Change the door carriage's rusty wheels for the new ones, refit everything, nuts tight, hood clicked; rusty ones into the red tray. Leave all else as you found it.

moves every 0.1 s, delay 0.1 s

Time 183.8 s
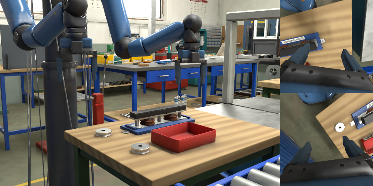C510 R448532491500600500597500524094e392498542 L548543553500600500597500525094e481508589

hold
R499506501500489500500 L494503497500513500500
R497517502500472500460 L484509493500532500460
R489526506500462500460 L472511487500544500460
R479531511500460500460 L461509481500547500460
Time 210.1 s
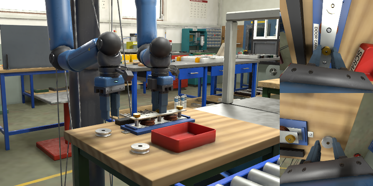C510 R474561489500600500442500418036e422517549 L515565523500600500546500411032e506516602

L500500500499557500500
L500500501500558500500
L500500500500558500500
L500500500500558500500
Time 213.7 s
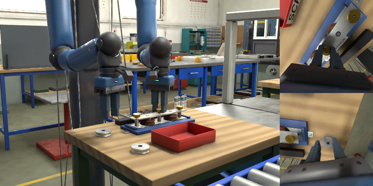C510 R474561489500600500442500418036e422517549 L515565523500600500407500538024e506516602

L500499501500489500500
hold
L500499500500500500500
hold
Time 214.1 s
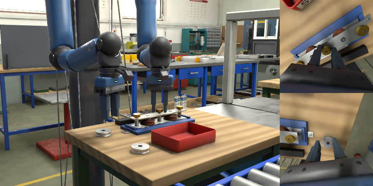C510 R474561489500600500442500418036e422517549 L516565523500600500400500509031e506516602

hold
hold
L500500500500525500500
L500500501500549500500
L500500501500557500500
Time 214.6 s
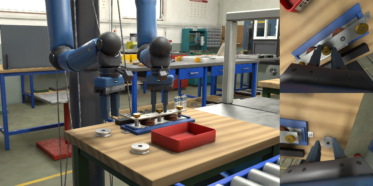C510 R474562489500600500442500418036e422517549 L516565523500600500403500524031e506516602

L500500500500558500500
L500500500500558500500
L500499500500558500500
L500499500500557500500
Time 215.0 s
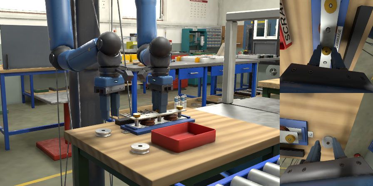C510 R474561489500600500442500418036e422517549 L516565523500600500457500590031e506516602

L500500500500557500500
L500500500500558500500
L500500500500558500500
L499500500500558500500
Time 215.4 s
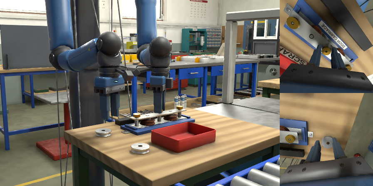C510 R474561489500600500442500418036e422517549 L516565523500600500543500590031e506516602

L499500500500558500500
L500499500500558500500
L500499500500558500500
L500500500500558500500
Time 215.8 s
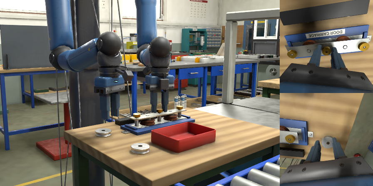C510 R474561489500600500442500418036e422517549 L515565523500600500597500523031e506516602

L500500500500557500500
L500500500500557500500
L500500500500558500500
L500499501500558500500
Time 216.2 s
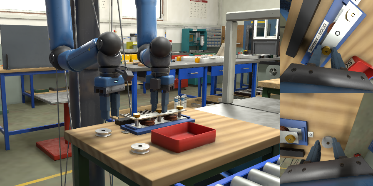C510 R474561489500600500442500418036e422517549 L515565523500600500580500439031e506516602

L500499501499557500500
L500500500499558500500
L500500500500558500500
L500500500500558499500
